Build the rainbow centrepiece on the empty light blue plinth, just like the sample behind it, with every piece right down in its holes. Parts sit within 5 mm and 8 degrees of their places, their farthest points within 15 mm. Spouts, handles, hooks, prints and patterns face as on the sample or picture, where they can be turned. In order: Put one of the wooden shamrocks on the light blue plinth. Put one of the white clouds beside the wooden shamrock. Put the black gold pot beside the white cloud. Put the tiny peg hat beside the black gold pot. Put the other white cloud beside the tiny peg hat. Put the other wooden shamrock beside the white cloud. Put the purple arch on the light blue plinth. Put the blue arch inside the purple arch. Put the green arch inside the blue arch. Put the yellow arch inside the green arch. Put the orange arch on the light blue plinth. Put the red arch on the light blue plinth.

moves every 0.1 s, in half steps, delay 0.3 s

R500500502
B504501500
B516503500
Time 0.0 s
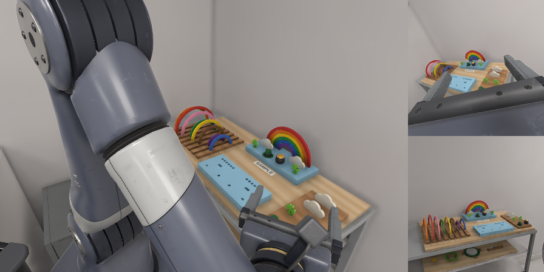C530 R540578326545507589589500455110e474508311

B530506500
B544508500
B552510500
B555511500
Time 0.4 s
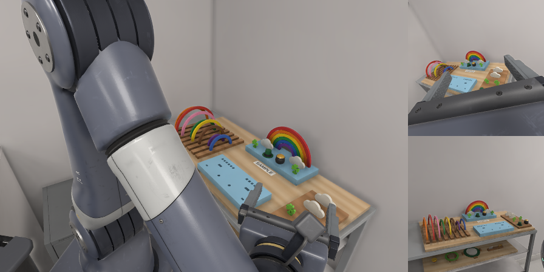C530 R540578330545507589589501455110e474508313

B554511499
B550510499
B538507500
B526505500
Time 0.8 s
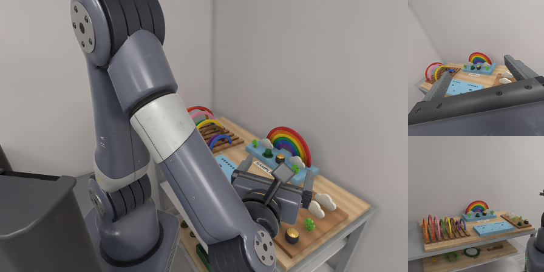C530 R540578351545507589589500455110e473508335

hold
hold
hold
hold
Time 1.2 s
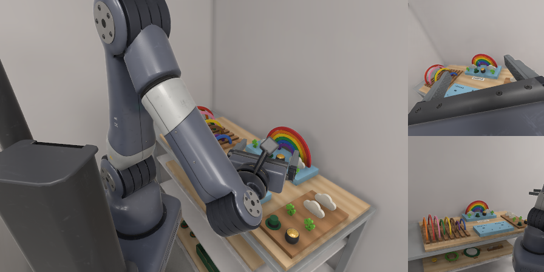C530 R539578369545507589589500455110e473508353

hold
hold
R502502502
R508506504498502504500
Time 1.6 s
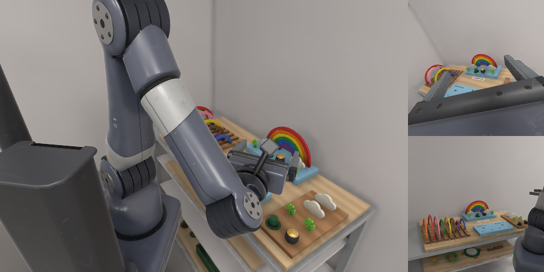C530 R539578368545507589589500455110e473508353

R518512506498504508500
R526518509496506510500
R534524511496510512500
R542530513494512516500
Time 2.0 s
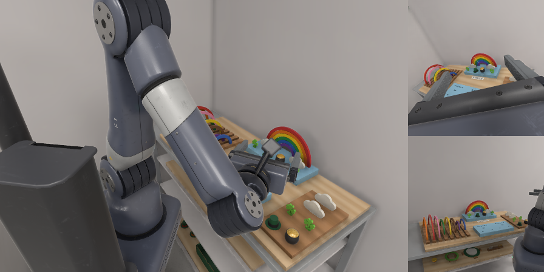C530 R540579368546508588589502454110e473509353

R550536515494514520500
R556542517493518524500
R562548519491520526500
R562550519491522528500
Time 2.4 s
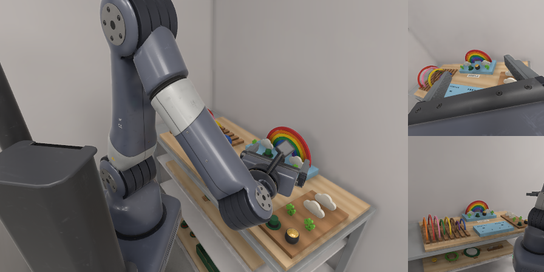C530 R548585371551517585585509448110e475509354

R564554522491528530500
R564556522491532530500
R563560524491534530500
R559562523491536532500
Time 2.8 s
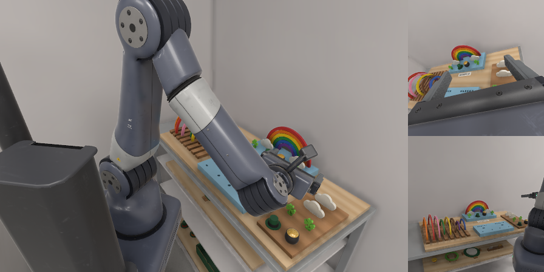C530 R562596375558532575572522435110e481510356

R553562523491540532500
R545558523491542530500
R537558523491544528500
R527556523489546526500
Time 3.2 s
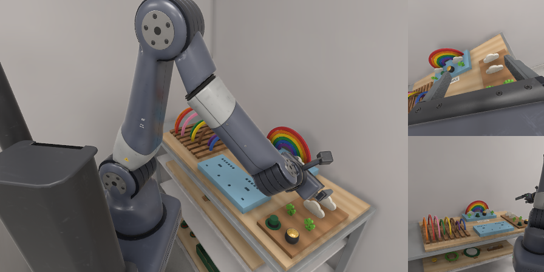C530 R576609380565550557547532418110e487512361

R518552520489548524500
R510546518489548522500
R502540516488548518500
R496532514486548514500
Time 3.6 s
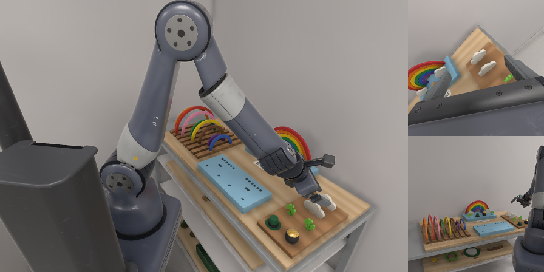C530 R583621385568567530511532406110e492513369

R490526512486548512500
R484518510486548508500
R478510507484544506500
R474504507484542504500
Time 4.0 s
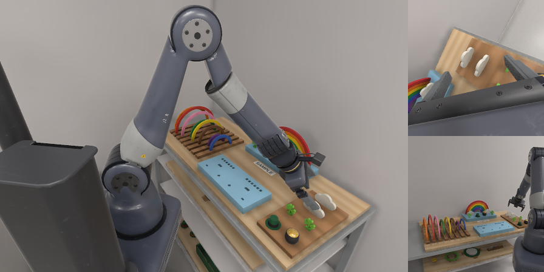C530 R584630388564577500472523407110e496516379

R472500507484540502500
R470496505486538502500
R468492507486534500500
R466492509486530500500
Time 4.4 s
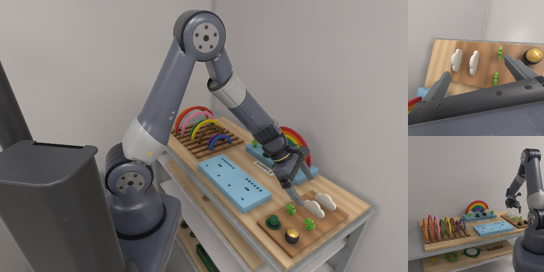C530 R579632390556577471442511419110e498518389

R468492511488526500500
R470490509490522500500
R474490507490518498500
R476492505492516498500
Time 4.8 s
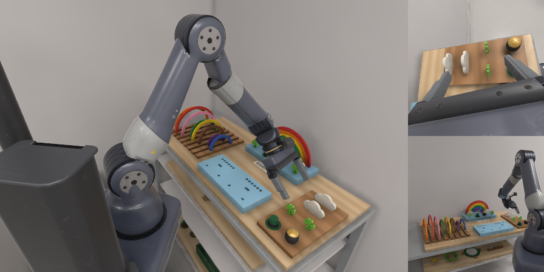C530 R572631393546573450424504435110e498520396

R482494506494512500500
R488496504496506500500
R494498502498502500500
hold
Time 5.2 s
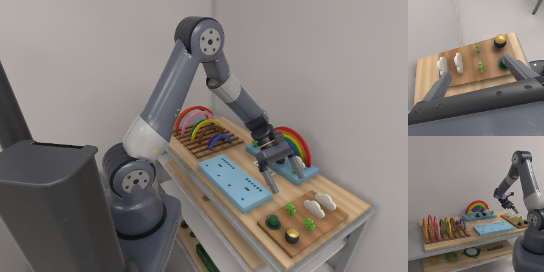C530 R567629394540569440416501445110e498522401

hold
hold
hold
R498498498
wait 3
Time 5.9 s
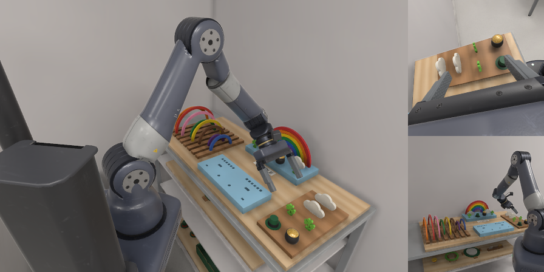C530 R565629395538569438415500447110e497522402

R502508496500500500460
R504518492500500500460
R506528488500502500460
R508534488500502500460
R508536488500500500460
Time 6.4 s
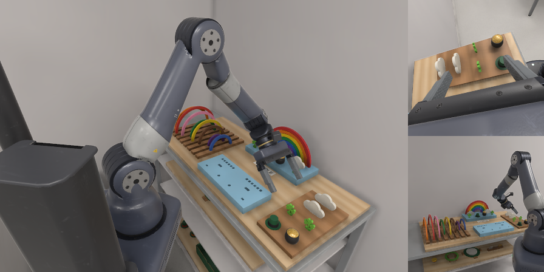C530 R566630394538569438415500447103e498522402

R508538486500500500460
R508536486500500498460
R508536486500500498460
R508536486500500500466
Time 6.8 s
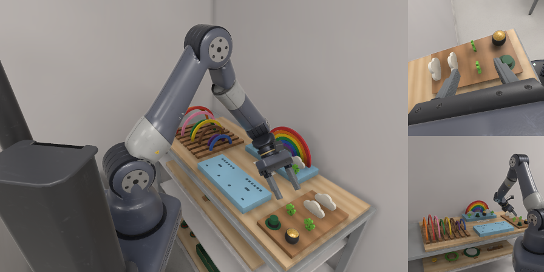C530 R567636392538569438415500448071e503526403

R508536488
R506530488
R504522490
R502510496
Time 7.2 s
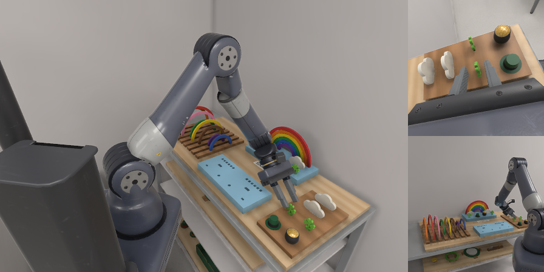C530 R570645389538568438415500448030e508531404

hold
hold
R498500500500500500481
hold
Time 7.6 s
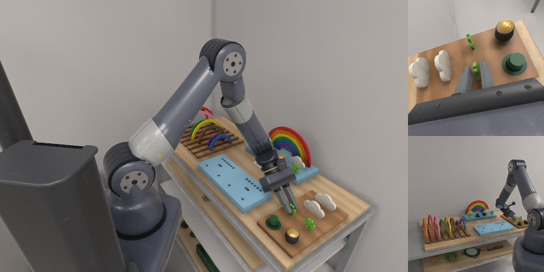C530 R571650387538568438415500448019e512534404

hold
R500498500
R500496500
R500490500
R500480500
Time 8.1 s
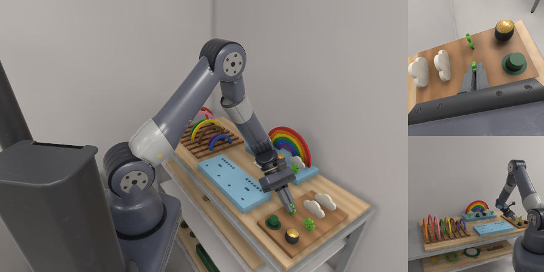C530 R570650387538568438415500448005e512535405

R498470500
R492462502
R472462509
R448466517
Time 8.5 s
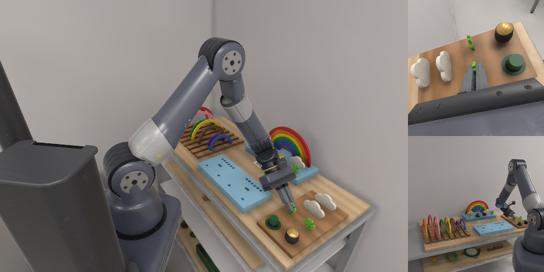C530 R570648387538568438415500448004e511533404

R425474526
R411484532
R403492534
R405498532
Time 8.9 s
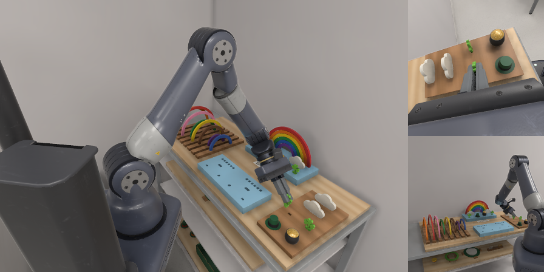C530 R565640389538568438415500448004e504527403

R413504530
R427508524
R454514517
R476516509
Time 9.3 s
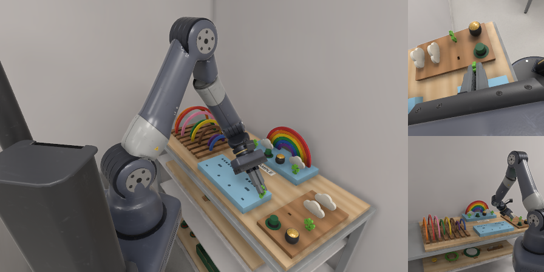C530 R545638397539568438415500447004e493522408

R490510502
hold
hold
R500500500
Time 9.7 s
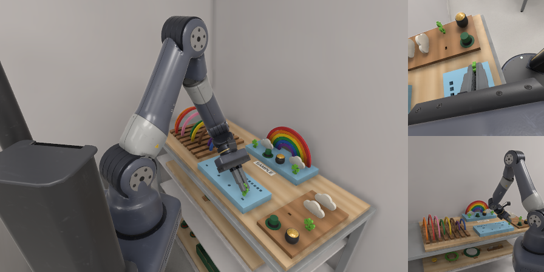C530 R534640401538568438415500448004e488522413

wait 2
R500508500
R500518500
R500520500
R500516500
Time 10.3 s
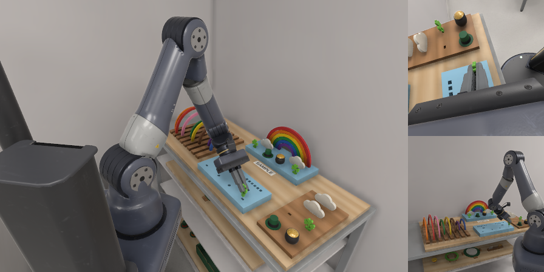C530 R534641401538568438415500448004e488522413

R500516500
R500514500
R500508500
hold
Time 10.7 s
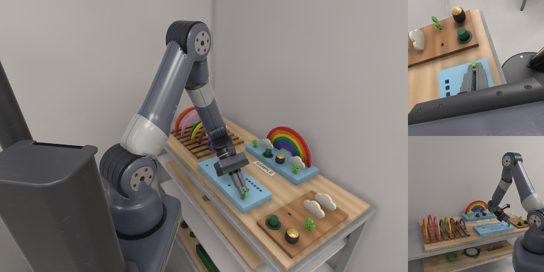C530 R534644401538568438415500448004e491525415

hold
R500500500500500500512
hold
hold
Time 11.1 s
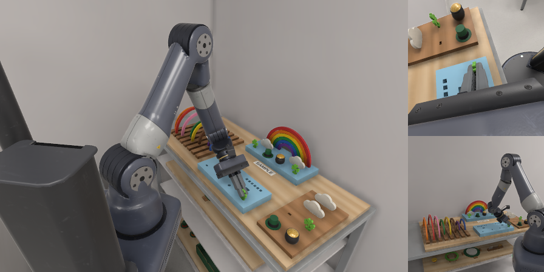C530 R534646401538568438415500448004e492526417

hold
R498494500
R496486504
R494468510
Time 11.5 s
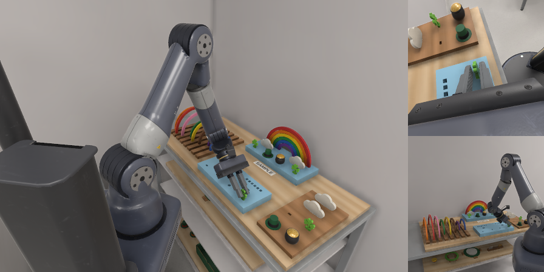C530 R534646402538568437415500448016e492526417

R496446516
R508438516500500500506
R530440513
R554452503
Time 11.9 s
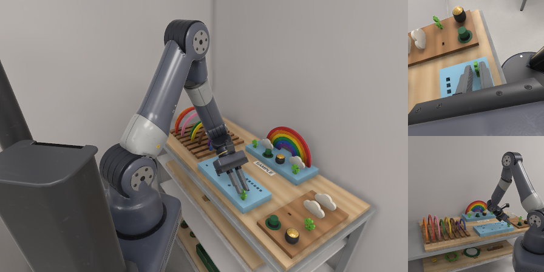C530 R533642403538568438415500448016e489524415

R580466494498500498500
R594482486
R598494482
R601504478498500498500
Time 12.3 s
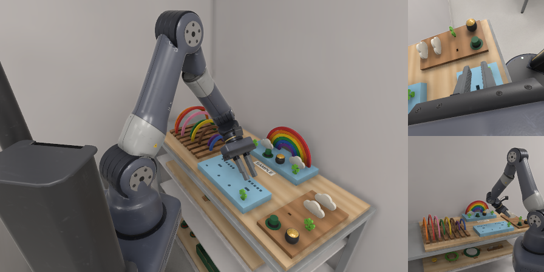C530 R541630405538568438415500448022e486519409

R601512478
R601518476498500498500
R599522474
R585530474
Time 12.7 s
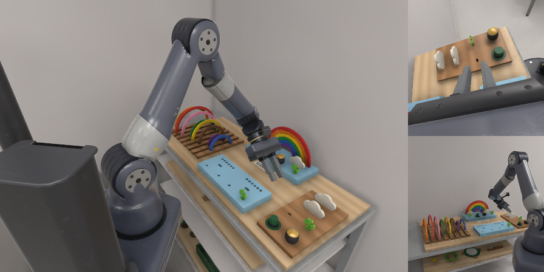C530 R563629401538567436414500448022e495523406

R571536474500500498500
R549536479
R524528485
R510518492
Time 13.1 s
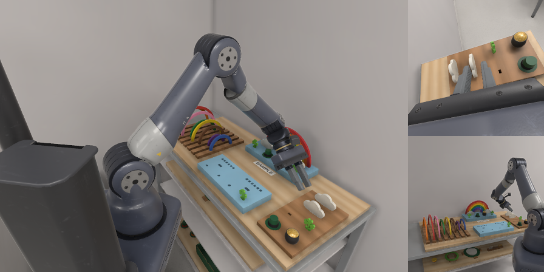C530 R583635395538566436414500449022e508532405

hold
hold
hold
hold
